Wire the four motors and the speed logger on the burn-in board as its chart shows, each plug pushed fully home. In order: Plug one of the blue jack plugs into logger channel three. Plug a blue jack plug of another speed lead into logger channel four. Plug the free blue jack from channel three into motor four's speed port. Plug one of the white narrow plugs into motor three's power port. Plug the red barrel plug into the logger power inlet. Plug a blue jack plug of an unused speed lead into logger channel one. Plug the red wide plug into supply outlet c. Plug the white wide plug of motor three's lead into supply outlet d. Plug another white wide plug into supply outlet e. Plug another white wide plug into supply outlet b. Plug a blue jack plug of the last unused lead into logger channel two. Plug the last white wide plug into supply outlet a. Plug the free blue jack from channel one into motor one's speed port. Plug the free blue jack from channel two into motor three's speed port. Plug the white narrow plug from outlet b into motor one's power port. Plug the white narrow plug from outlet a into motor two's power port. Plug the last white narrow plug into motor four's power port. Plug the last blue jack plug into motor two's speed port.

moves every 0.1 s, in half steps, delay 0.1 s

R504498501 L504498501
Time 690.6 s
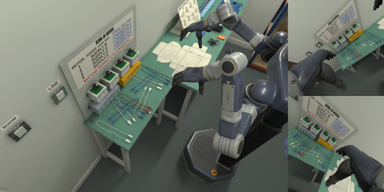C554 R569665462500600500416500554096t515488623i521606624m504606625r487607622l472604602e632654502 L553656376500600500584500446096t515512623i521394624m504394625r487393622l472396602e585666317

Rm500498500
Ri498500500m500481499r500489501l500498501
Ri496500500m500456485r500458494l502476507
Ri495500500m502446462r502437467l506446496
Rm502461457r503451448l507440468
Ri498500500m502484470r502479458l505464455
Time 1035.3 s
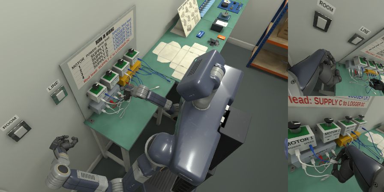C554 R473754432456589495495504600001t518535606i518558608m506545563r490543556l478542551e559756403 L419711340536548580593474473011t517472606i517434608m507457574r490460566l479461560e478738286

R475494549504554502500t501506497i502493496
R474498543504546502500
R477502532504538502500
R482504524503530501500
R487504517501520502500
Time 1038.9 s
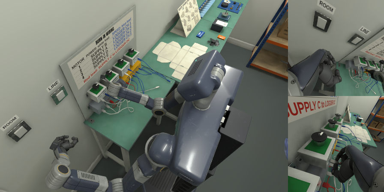C554 R458754450464590526558499582001t517536606i519558608m506545563r490543556l478542551e530742405 L420711340536548580593475473011t517472606i517434608m507457574r490460566l479461560e478738286

R489496509
R487498510
R489500509
R491498505499500503500
hold
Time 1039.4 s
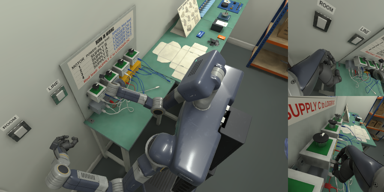C554 R456754451465590527560499580001t516536606i518559609m506545563r490543556l478542551e529741405 L420711340537548580593475473011t517472606i517434608m507457574r490460566l479461560e478738286

R493498504
hold
hold
hold
R498498504500500500500t504512493i503487492 L521498500499504503500t500498499i500502499
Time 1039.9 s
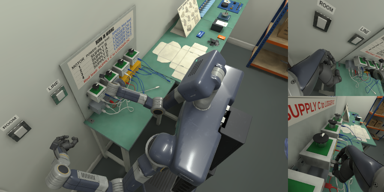C554 R456754451464589527560500580001t516536606i518559609m506545563r490543556l478542551e529741405 L420711340536548580593475473011t517472606i517434608m507457574r490460566l479461560e478738286

R501500502t500501500i500499500 L543500498499508505500t501491497i502508497m500499498r500500498l500499498
R501498502t499498500i498502500 L562514503498512508500t500496499i500503499m500499500r500500499l500500499
Rt499496500i496503500 L574532513498516513500t501491497i501508497m500500498r500500498l500500498
R504492500t500495501i499504500 L587550526498520517500t499503502i499497502m499500501r500500501l500500501
R510482497t500497500i499503500 L595562537498522517500
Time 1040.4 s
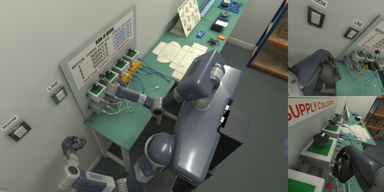C554 R456754451465590527560500580004t515533606i518561609m506545563r490543556l478542551e529741405 L434717341540553575591482464000t518463604i519442605m507457572r490460564l478461558e490747289

R515472494t501499500i499503499m500499503r500498502l500499502 L595566544496526516500m500500502r500500502
R522466490t502500500m500500506r500499504l500499503 L592568551494528517500t500503501
R532466484i500500499m500500506r500497504l501497504 L584570558493528516500
R541470479498498501500t501499500m500500506r500499506l501499505 L581570564491528512500
R551470484500490504500m500499505r500500504e531522478 L580568567488528511500
